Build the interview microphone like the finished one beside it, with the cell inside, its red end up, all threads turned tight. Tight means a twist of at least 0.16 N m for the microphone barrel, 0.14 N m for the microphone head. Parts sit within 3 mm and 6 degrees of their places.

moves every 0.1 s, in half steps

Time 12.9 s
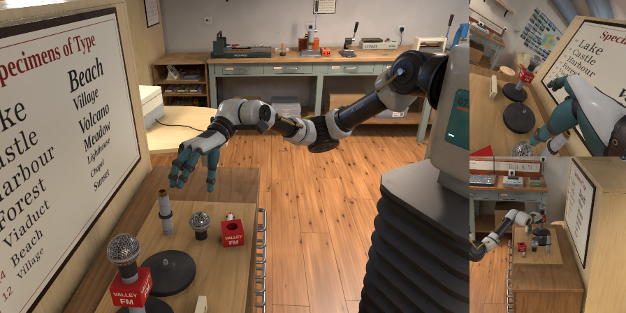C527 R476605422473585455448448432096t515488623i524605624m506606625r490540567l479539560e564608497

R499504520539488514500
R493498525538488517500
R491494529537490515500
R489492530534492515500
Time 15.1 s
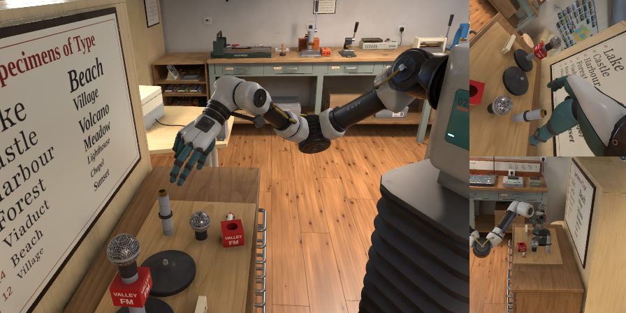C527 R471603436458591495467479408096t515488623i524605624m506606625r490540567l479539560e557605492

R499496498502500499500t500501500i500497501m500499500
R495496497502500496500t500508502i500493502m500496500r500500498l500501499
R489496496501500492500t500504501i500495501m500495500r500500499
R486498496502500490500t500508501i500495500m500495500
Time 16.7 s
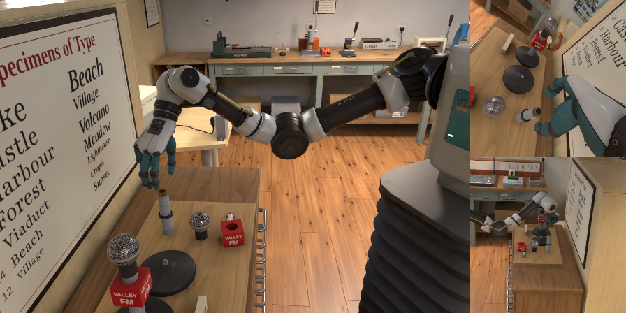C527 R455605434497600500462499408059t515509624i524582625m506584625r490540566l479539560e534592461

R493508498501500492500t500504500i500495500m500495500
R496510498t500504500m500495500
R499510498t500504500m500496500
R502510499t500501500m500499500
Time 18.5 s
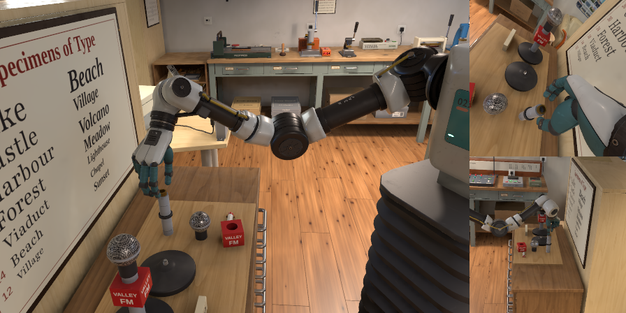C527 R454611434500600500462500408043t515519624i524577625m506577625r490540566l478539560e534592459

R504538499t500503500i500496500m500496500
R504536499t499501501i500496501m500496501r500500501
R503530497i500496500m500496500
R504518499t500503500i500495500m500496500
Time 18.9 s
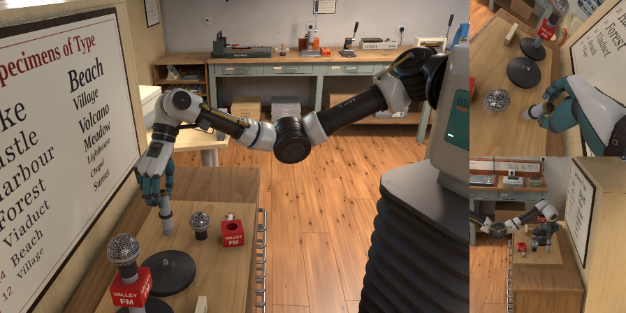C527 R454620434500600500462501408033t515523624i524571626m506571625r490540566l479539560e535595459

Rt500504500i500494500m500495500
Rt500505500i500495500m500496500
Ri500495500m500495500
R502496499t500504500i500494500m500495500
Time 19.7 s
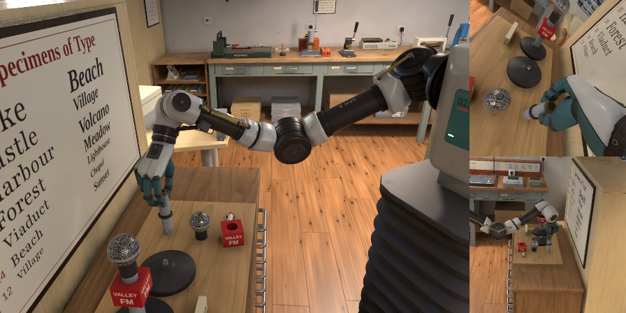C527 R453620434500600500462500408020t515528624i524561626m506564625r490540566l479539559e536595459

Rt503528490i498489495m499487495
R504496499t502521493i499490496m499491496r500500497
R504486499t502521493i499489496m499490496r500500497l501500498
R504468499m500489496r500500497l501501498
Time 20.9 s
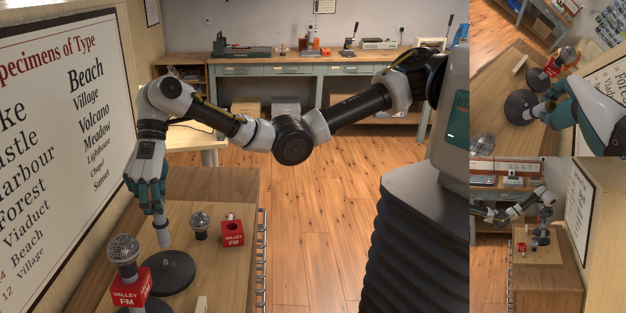C527 R458606404501600501489501401017t515531624i524561625m506564625r490541557l479541552e531585439

R513496433500482500500
R508512464498490501500r500501499l500501499
R505516488
R506510498
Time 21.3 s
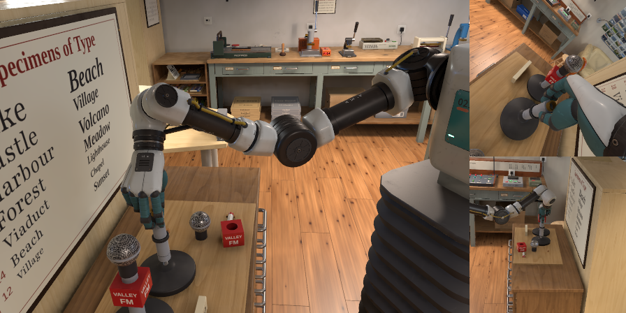C527 R459608397500600500495500400017t515531624i524561625m506564625r490542556l478542551e531583433

hold
hold
hold
R503496497
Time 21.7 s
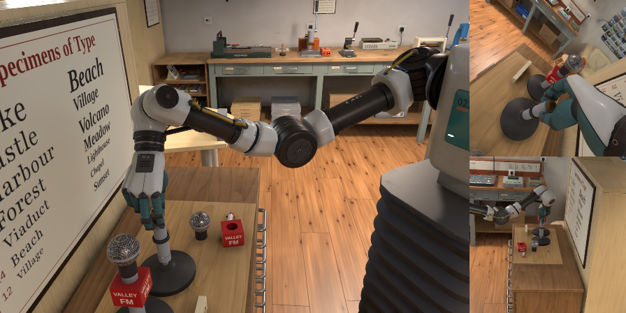C527 R459608397500600500495500400017t515531624i524561625m506564625r490542556l478542551e532583433

R506504500500500503500
R507510502498502504500
R507512502500512503500
R504506502500524503500
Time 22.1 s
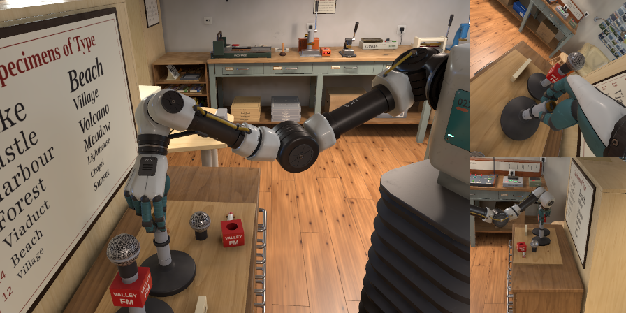C527 R459611398498600500490499400017t515531624i524561625m506564625r490542556l478542551e533587434

R504502499500538500500
R504502499500552500500t502528488r500501500
R505502496500568500500
R505502496501580502500
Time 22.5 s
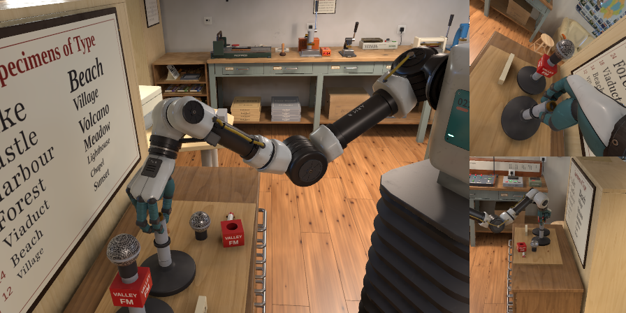C527 R460612398498600500454499411016t515531624i524560625m506564625r490543556l478542551e538596433

R503502497500584500500
R503502497500588500500
R503502497500588500500
R503500497502588499500
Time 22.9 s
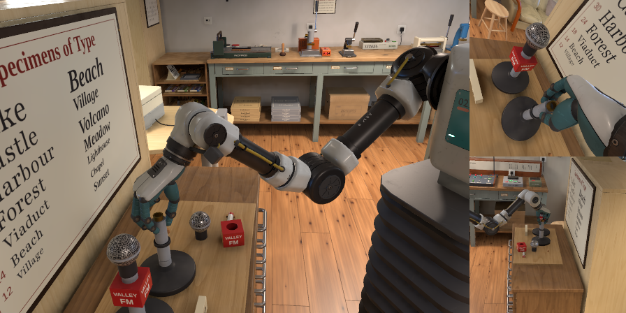C527 R460612397498600500412498452016t514531624i524560625m506564625r490543556l478542551e546604425

R503502497502588499500
R503502497503588500500
R503502497503588500500
R503500497502588499500
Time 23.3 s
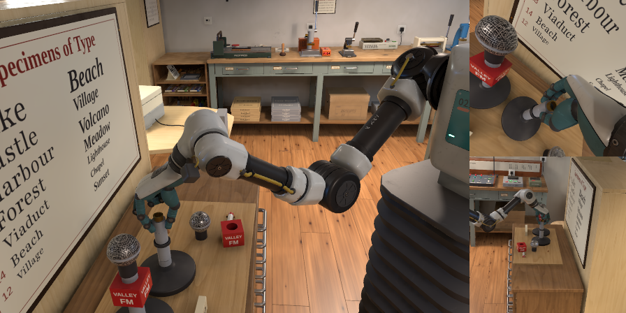C527 R459612397498600501400498508016t514531624i524560625m506564625r490543556l478542551e551603415

R503500497502586499500
R504502499502580499500t505527490i497486495m500484493
R504500499502558499500
R504500499502530499500
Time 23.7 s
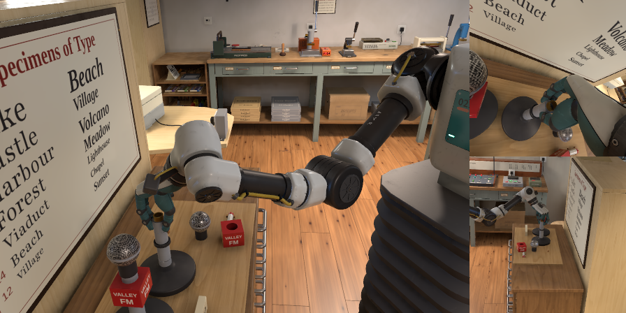C527 R459612397499600502415498553017t514531624i524560625m507564625r490543556l478542551e550596409

hold
hold
R506502498502504499500
R506502498502528499500
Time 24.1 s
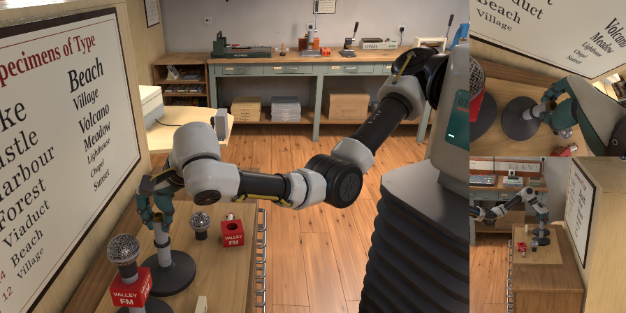C527 R459612397499600502416498555017t514531624i524560625m507564625r490543556l478542551e550595408

R504502499500554497500t503521493i498489496m499488495
R504502499500572497500t501507498i499496499m500496499
R504502499502568499500t500499500i500501500m500501500
R506502498502520499500t500497500i500503500m500503500
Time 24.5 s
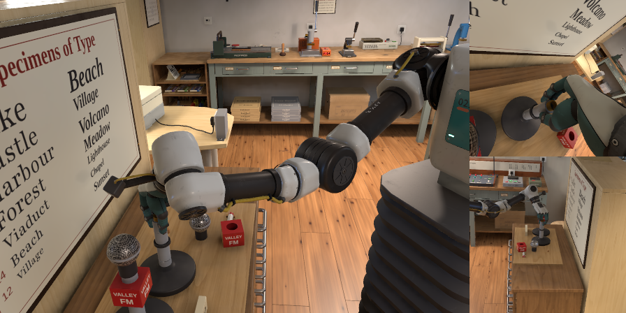C527 R459612397500600503447498585020t514530624i525562626m507566626r490543556l478542551e545584406

R507502499500462497500t501495500i500505500m500504500
R506502500499418496500t501492500i500509499m500506499r500499502l501498502
R505496503497398497500t501495500i499509499m500506499r500498506l500499503
R504496502496388498500i499506500m500502500r500499505l500499504
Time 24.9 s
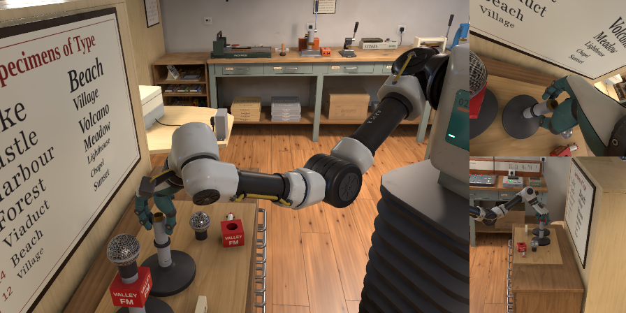C527 R459613397501600502415500553033t515523624i524570625m507572625r490542558l478541552e549595408

R504496502496382498500i499501500m500499500r500499503l500499503
R503496500497378500500r500500502l501497504
R503494500497376500500i500498500r500500502l501498503
R503496497497376500500r500500502l501499504
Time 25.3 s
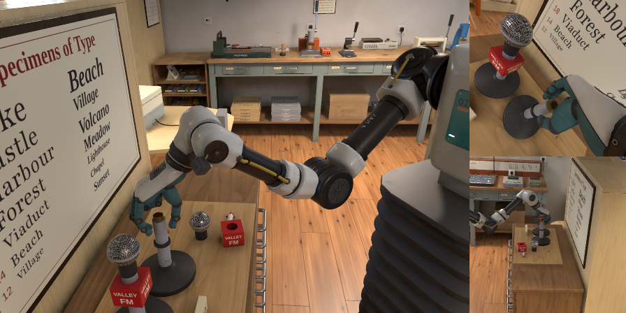C527 R460613397501600501406501465033t515523624i523571625m507571625r490541563l479539557e549603420

R503496497497376500500t500502500i500498500m500497500r500499504
R503496497497376500500t500504500i500496500m500496500
R503494500499378498500m500496500
R503494500499390498500t500503500i500496500m500496500
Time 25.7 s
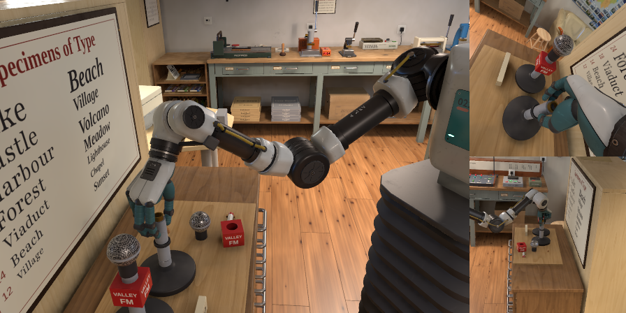C527 R460613397501600501453501412027t515525624i523568625m507568625r490540566l479539560e539597432

R504494499497408500500t500498500i500496500m500496500
R506494498497440500500i500496500m500496500
Ri500496500m500496500
R504496499500494500500i500496500m500496500
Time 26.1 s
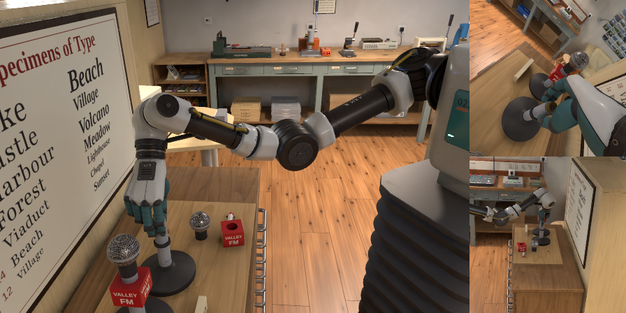C527 R460613397501600500496500400024t515524624i523562625m507562625r490540566l479539560e533585433

Ri500496500m500496500
Ri500496500m500498500
R503496500500512500500i500496500m500501500
R503498500500540500500i500496500
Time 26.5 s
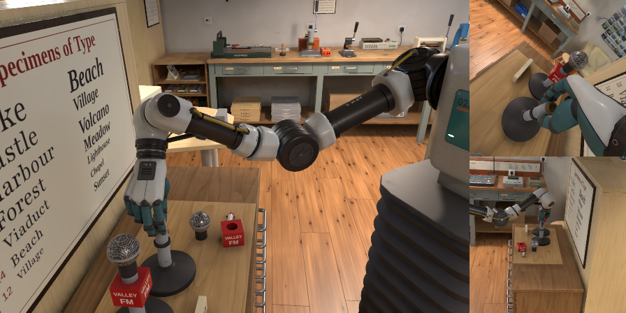C527 R460612397501600500491500400022t515524624i524559626m507562626r490540566l479539560e533586433

R502498499502572499500t500503500i500499500m499498499
R502498499502600499500t501515497i499494498m499491497r500501498l500501498
R500496500501614502500t502525492i498489495m499486494r500500497l500500497
R500498500501622502500t503527491i497487494m499484493
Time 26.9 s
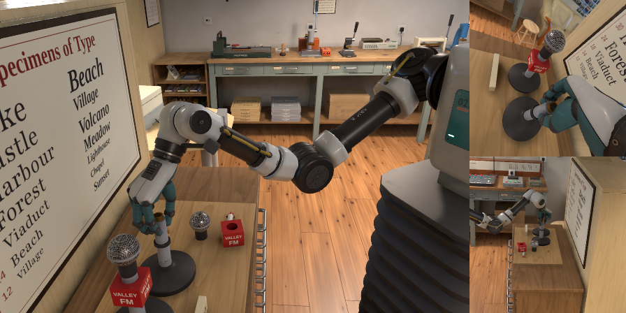C527 R459613397501600500431501428018t515527624i524557625m506562626r490540564l479539558e541599430

R500496500501622502500r500500497l501500497
R501496502501624502500t503526491m499484493r500500497
R501496502501624502500l501501498
R503496503503626500500i498487495r500500497l500500498
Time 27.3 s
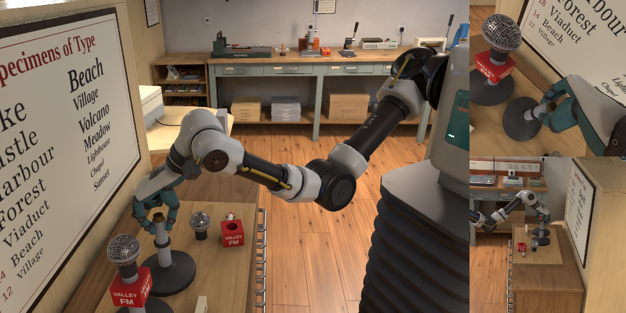C527 R459613397500600499400500502017t515528624i523558625m505562625r491540561l479540555e550603417

R503496503502622499500
R503496503502620499500t502525491r499500497l500500498
R504496502503616500500t501517495i498491496m500489495r500500499
R504496502503602500500t500504499i499498499m500498499r500500501l500500501
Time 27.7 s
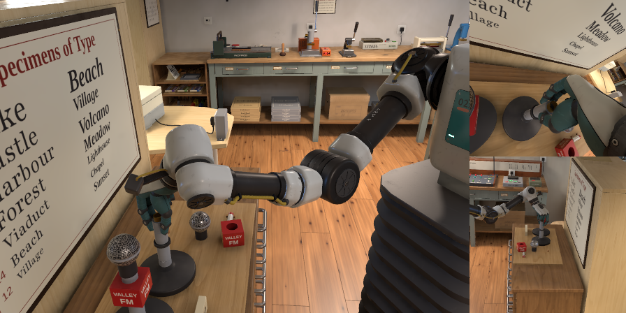C527 R458613398500600500431500572017t515528624i525558625m505561625r490540558l479540553e548592408

R504496502501572502500t500499500i499502500m500502500
R504496502500510500500t500496500i500504500m500504500
R506496500500452500500t500494500i500509500m500507500r500500501
R506496500500410500500t500493500i500512500m501508500r500500502l500500502
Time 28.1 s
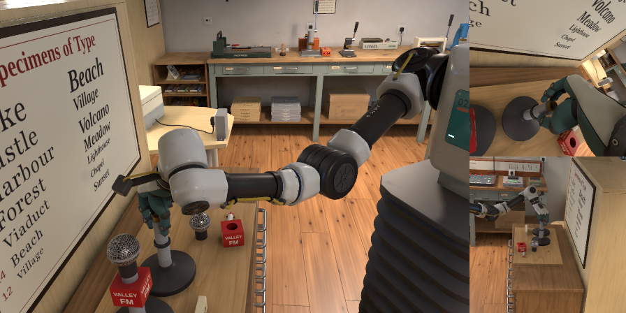C527 R459613398500600500430500572028t515523624i525564625m505567626r491540560l479539554e546589407

R504494499500390500500t500498500m501505499l501499502
R504494499500382500500i499504500r500500502l501499503
R503494497500378500500t500502501m501500500r500500502l500500502
R504494499500378500500l500500502
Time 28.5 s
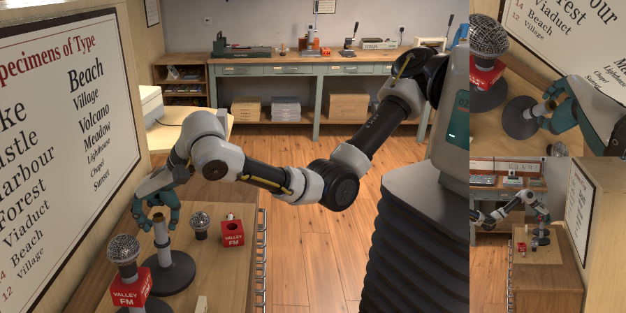C527 R459613398501600500401501511034t515522624i524571625m506571625r491540563l479538557e551601414

R504494499500376500500r499500502
R504494499500376500500t500501500r499500502l500500502
R503496497500378500500t500506500i500496500m500495500r500500502
R503496497499378498500
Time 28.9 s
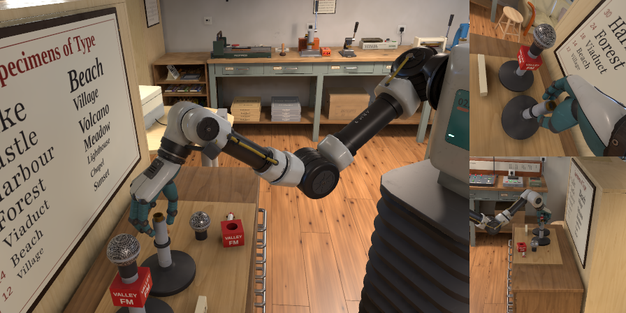C527 R459612398500600501425501434032t515523625i524570625m506570625r490540565l479539559e544601428

R503496497499380498500t500506500i500496500m500495500
R504494499499394498500t500502500i500496500m500495500
R504494499497416500500t500500499i500496500m500495500
R504494499497450500500i500496500m500495500
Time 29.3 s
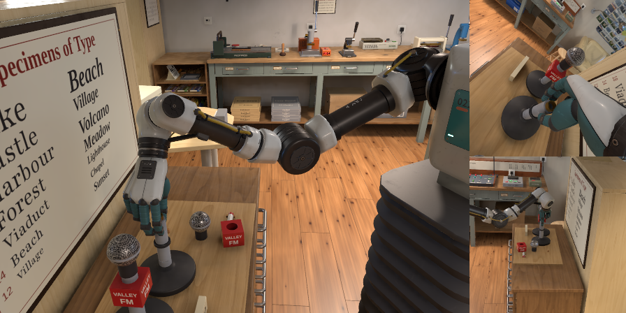C527 R459612397500600500491500400022t515526625i524564625m506563626r491540566l479539560e534588433

Ri500496500m500500499
Ri500499500m500499499
Rt500513497i499496498m500494497r500501499l500501499
Rt502523494i499492497m499488496r500500497l501500497
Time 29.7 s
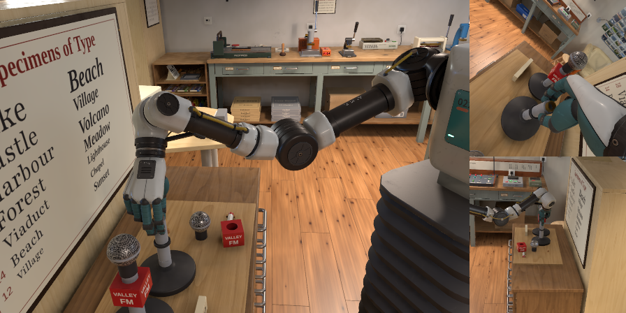C527 R459612397500600500495500400021t515527624i524563625m506563625r491540565l479539559e532585433

Rt502521494i499491497
R504496499502506499500m499488495r500500497l501501497
R503496497502532499500r500500497l501500497
R504498499500564500500t501518494i498491497
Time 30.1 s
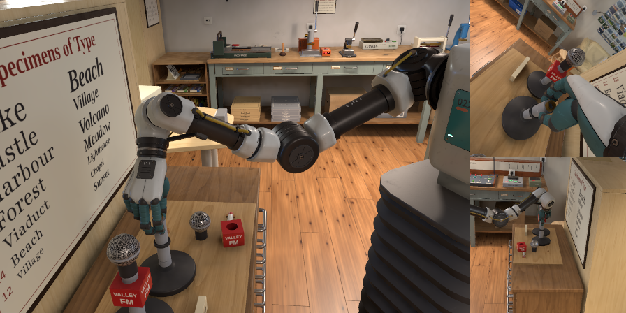C527 R459612398501600500482501402018t515529624i524562625m505561625r491540561l479539555e533587433

R504498499501596502500r499500497l500500498
R504498499501614502500t502521493i498490497m500488495r499500497l500500498
R504498499501620502500t503524492i498489496m500486494l500500498
R504498499500624500500t504527490i498487495m500485493r500501498l500501498
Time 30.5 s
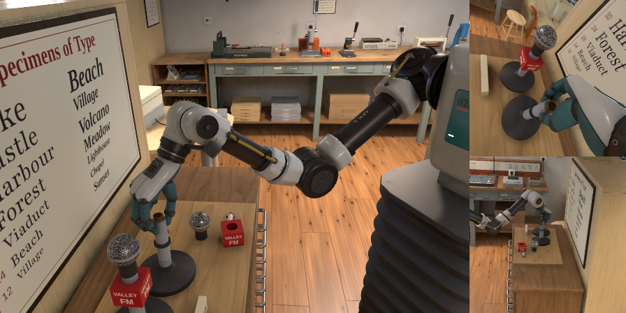C527 R459612398500600500420500440017t514530624i524561625m505562625r490540558l479539553e543601429

R504498499500624500500
R504498499503624500500m500484493
R506498498503622500500r500501499l500501499
R506496498503622500500
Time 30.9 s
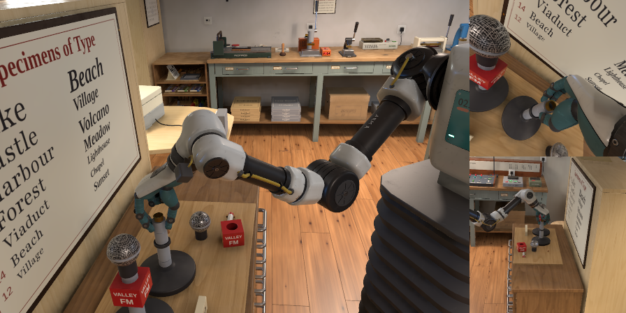C527 R459612398500600500400500508017t515530624i525561625m506562626r490541557l479541552e551602415

R505498496502622499500
R505498496502616499500t503520493i497491497m500487494r500501499
R505496496502602499500t501507498i499497499m500496498r500501500
R505496496502580499500t500499500i500501500m500501500r500500501
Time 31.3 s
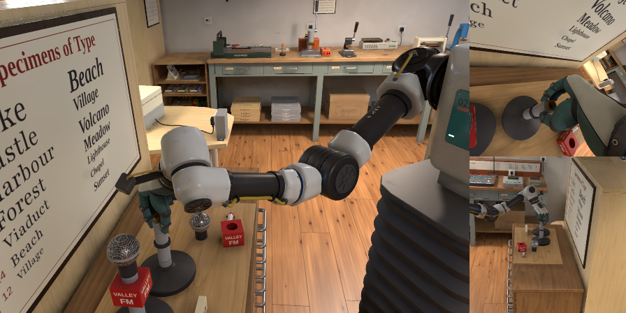C527 R459612398500600500440500580018t514530624i525562625m506563626r490542556l478541551e547589407

R505496496502522499500t500497500i501503500m500503500r500499501
R504496499502462499500t501495500i500504500m500504500
R506498500502416499500t501493500i499507500m500507499r500500503l500499504
R503496500500394500500t501496500i499506500m500506499r500500504l500499503
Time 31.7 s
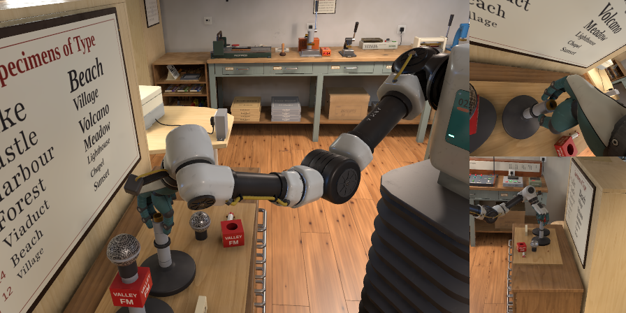C527 R459612397501600500421500561030t515524624i525568625m506569625r490541559l478541553e548592407

R503498500500384500500m500504499r500499503l500498506
R501496502500380500500m500501500r500498504
R503496500500376500500m500499500l501499504
R502496499500376500500t500500501r500500502
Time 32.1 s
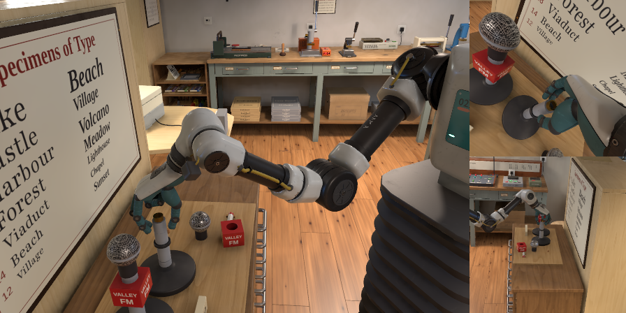C527 R459612397501600501401501484033t515523624i524571625m506571625r491539563l478539558e550603416

R502496499500376500500r500500502l501500502
R502496499499378498500t500503500i499497500m500496500r500501503
R504494499499376498500t500505500i499496500m500496500
R504494499499378498500t500505500m500496500
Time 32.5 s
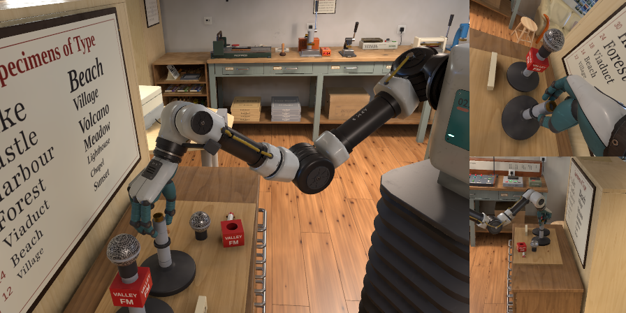C527 R459612397500600501445501416027t515526624i524568625m506568625r491540566l479539560e541599430

R504494499499392498500t500504500i500497500m500496500
R503494497499410498500t500499500i500497500m500496500
R504496499499444498500i500497500m500496500
R504496499i500496500m500496500
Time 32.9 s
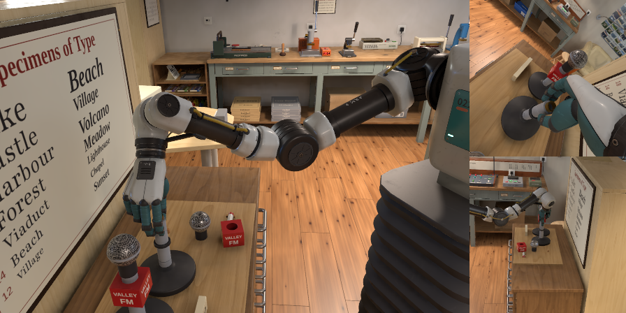C527 R459612397500600501494501400024t515525625i523564625m506563625r491540566l479539560e533586433

Ri500496500m500496500
R504496499500500500500m500501500
Ri500496500m500501500
Ri500496500
R503496500500514500500t500506499i500499500m500497499
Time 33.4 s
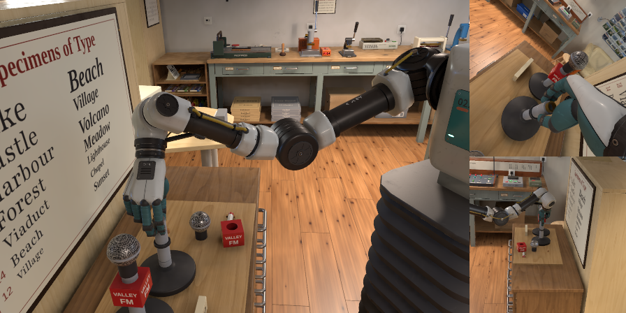C527 R459612397500600500495500400022t515525625i524561626m506563625r491540566l479539560e532585433

R503496500500542500500t501514497i499496498m500493498r499500497l500500498
R503498500500574500500t501515496i499495497m500493497
R503498500500600500500t502516496i498493497m500492497l501500497
R503496500500616500500t502518495i498491497m500490496r500500497l501501497
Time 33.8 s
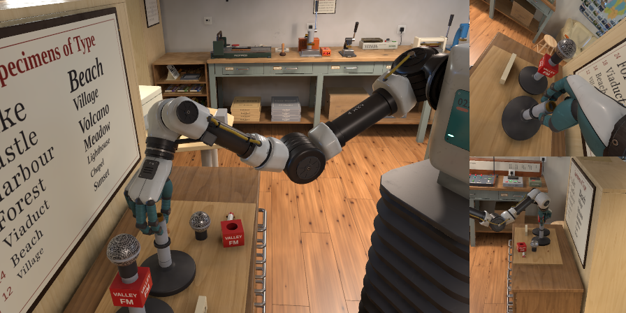C527 R459612397501600500454501411019t515528624i524561625m506563625r490540563l479539558e538596433

R503496500500624500500t503520494i498489497m499489496
R503496500500622500500t503523492i498488496m499487495r500500497l500500498
R503496500503622500500t504525491i498487495m499486494r500500497l500500498
R503496500503624500500t504527490i497486494m500486493l500500498
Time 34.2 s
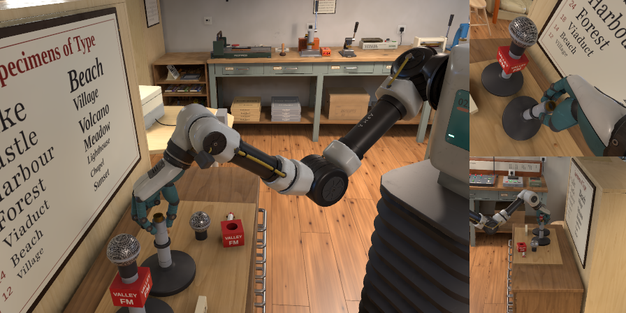C527 R459612398501600499404501473017t515529624i524561625m506562625r490540560l479539555e548603421

R504496499503624500500t504526490r500501497l500501498
R504496499502622499500i497486495l500501498
R504496499502620499500
R504496499502612499500t502516495i498491497m499491496
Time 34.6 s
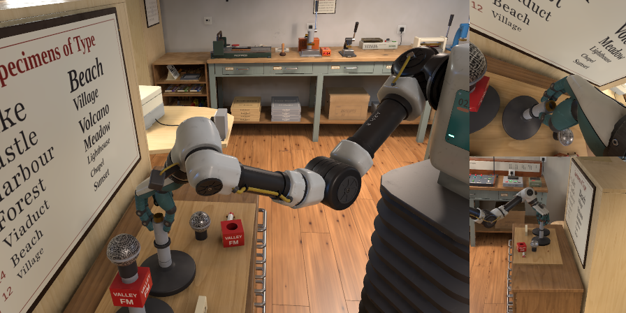C527 R459613398501600499415501552017t515529624i524561625m506562625r490541558l478541552e549596410

R504496499503600500500t500503499i499499499m500498499r500500501l500500501
R504496499502566499500t500498500i500502500m500502500
R506496500500504500500t500496500i500504500m501504500
R506496500500446500500t500494500i500507500m500507500r500499502l500499501
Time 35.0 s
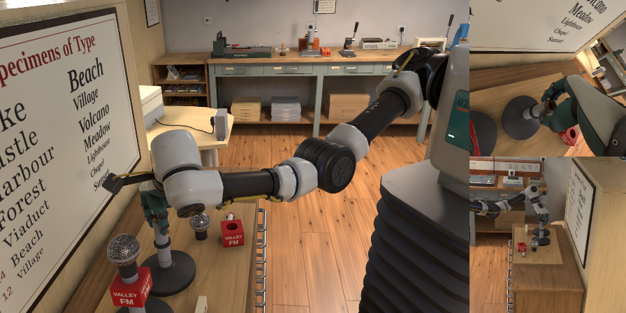C527 R459612398501600500444501583022t514527624i524564625m506565625r490541558l478541553e545585406

R506496500500408500500t501494500i499508500m500507500r500499504l500500502
R504496499500390500500t500497500m500505500
R502496499498382501500i500502500m500501500r500500504l500500502
R502498499500376503500r500501504
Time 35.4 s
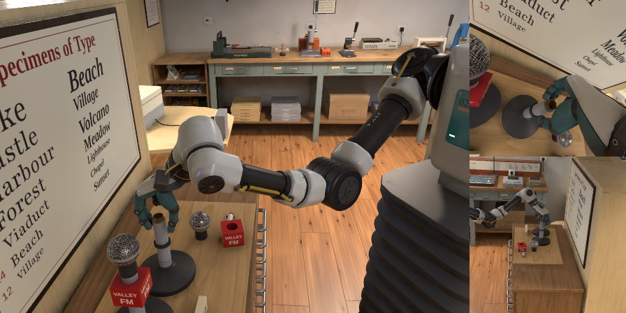C527 R459613398501600499408501539034t515522624i524571625m506571625r490540562l478540555e551600412

R502496499500376503500l500500502
R502496499501376502500r500500502
R503496497500378500500l501500502
R503496497500376500500t500504500i500496500m500495500l501499503
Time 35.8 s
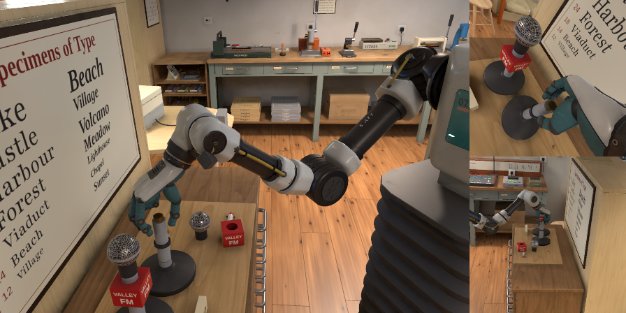C527 R459613397500600501414500449033t515522624i524571625m506570625r490540566l478540557e546603425

R504496499499376498500
R504494499499382498500i500496500m500495500
R503494500499396498500t500503500i500496500m500495500
R504494499499420498500t500503500i500496500m500495500
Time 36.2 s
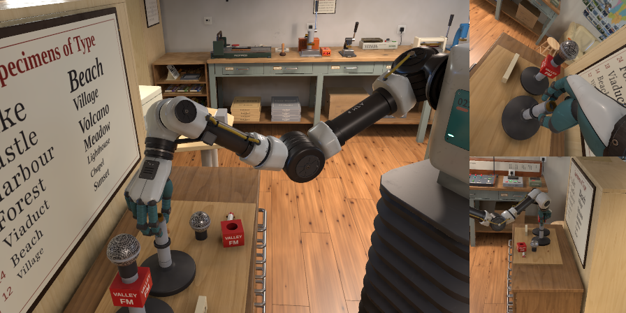C527 R459613397500600501475501403024t515526624i524566625m506565625r490540566l479539560e535591433

R504494499497454500500i500496500m500495500
Rt500498500i500496500m500501499
Ri500496500m500501499
Ri499496500
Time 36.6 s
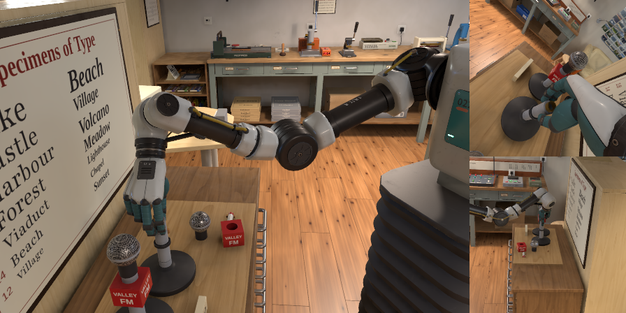C527 R459612397500600499495499400023t515525624i524561625m506564625r490540566l479539560e532585433

hold
Rt501509499i499497499m500496499l500500499
Rt502520495i498492497m500491497r500500497l500500497
R501500502t503528491i498488495m499488495l501500497
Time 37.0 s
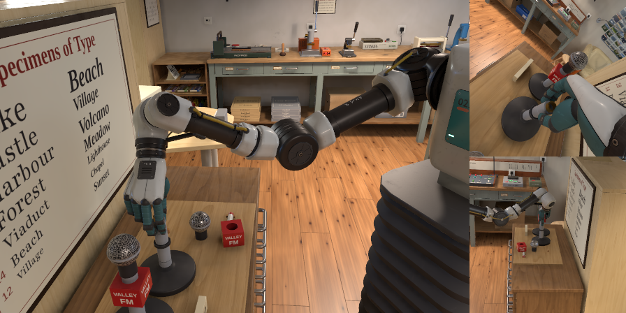C527 R459612397500600499495499400019t515528624i524560625m506563625r490540565l479539559e532585433

Rt501519494i498490496m499491496r500500497
Rt501520493i498489496m499490496r500500497l501501498
Rt502522492i498488495m500489495r500500497l500500498
Rt502525491i498486495m500487495l500500498
Rt502526491r500500497l500500498
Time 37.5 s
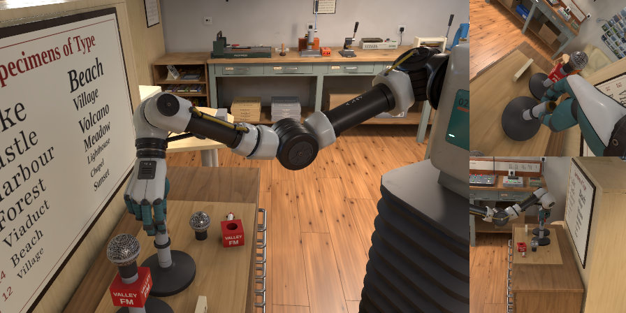C527 R459612397500600499495499400017t516529624i524560625m506562624r490540561l479540555e532585434

R502498499501522502500l500501498
R502498499503552500500t502526490r500501497l500501498
R502500499501584502500
R502500499500606500500m499487494l500501498
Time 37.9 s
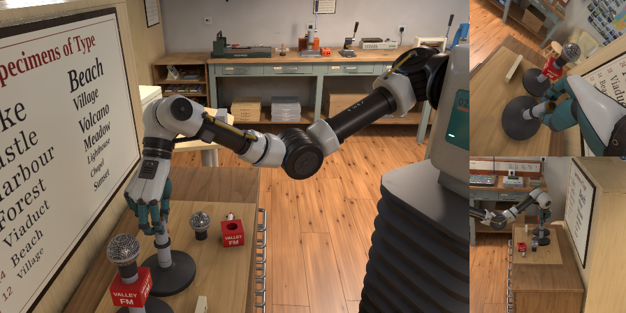C527 R459612397500600500466500406017t516529624i524560625m506562625r490540558l479541553e537594433

R503500500498620501500r499501499
R502500499500624500500
R502498499501626502500
R503498500501624502500r500502499
